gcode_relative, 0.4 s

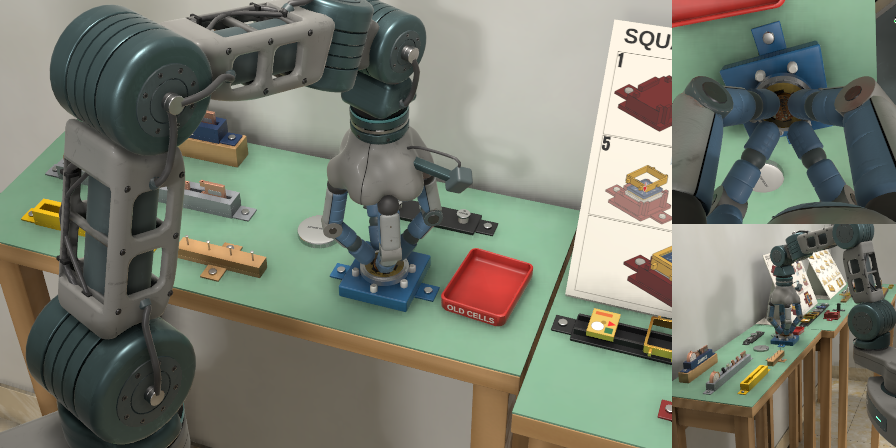R 365 -407 49, 0 0 -100, -9 100 0, 17, tips 0 -18 157, 18 0 156, 0 18 156, -18 0 156. Camera -573 -354 847, 78 0 -63, -4 -100 -5

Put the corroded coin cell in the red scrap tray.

G91 G1 X0.2 Y-0.2 Z-2.1 A0.0 B0.0 C0.0 S8.6
M100 (thumb) 0.0 2.5 -0.8
M100 (index) -2.8 0.0 -0.4
M100 (middle) 0.0 -2.2 -0.4
M100 (ring) 1.1 0.0 -0.4
